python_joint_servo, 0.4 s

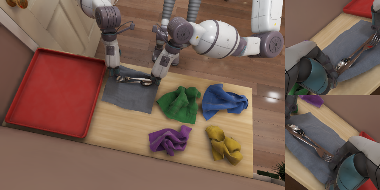R joints 42 60 -18 125 42 -72 36, 630 -338 20, -1 0 -100, 100 7 -1, 27, tips 21 33 153, 30 82 154, 5 79 154. L joints 85 19 -70 113 28 -92 62, 655 -129 43, -1 0 -100, -97 25 1, 0, tips 21 -51 151, 30 -68 154, 6 -65 152. Torso joints 400. Base. Camera 980 -177 765, -29 -1 -96, -14 99 3
right.servo_j([0.726, 1.048, -0.320, 2.177, 0.728, -1.264, 0.636])
right.gripper.move(0.027)
right.move_thumb(0.021, 0.033, 0.153)
right.move_index(0.030, 0.082, 0.154)
right.move_middle(0.005, 0.079, 0.154)
left.servo_j([1.485, 0.338, -1.215, 1.969, 0.482, -1.609, 1.091])
left.gripper.move(0.000)
left.move_thumb(0.021, -0.051, 0.151)
left.move_index(0.030, -0.068, 0.154)
left.move_middle(0.006, -0.065, 0.152)
torso.move(0.400)
base.move(0.000, 0.000, 0.000)

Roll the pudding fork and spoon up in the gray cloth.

right.servo_j([0.725, 1.045, -0.326, 2.171, 0.725, -1.264, 0.632])
right.gripper.move(0.013)
right.move_thumb(0.022, 0.041, 0.153)
right.move_index(0.030, 0.076, 0.154)
right.move_middle(0.005, 0.070, 0.154)
left.servo_j([1.485, 0.337, -1.214, 1.967, 0.483, -1.608, 1.089])
left.move_thumb(0.024, -0.071, 0.143)
left.move_index(0.029, -0.053, 0.148)
left.move_middle(0.006, -0.062, 0.151)
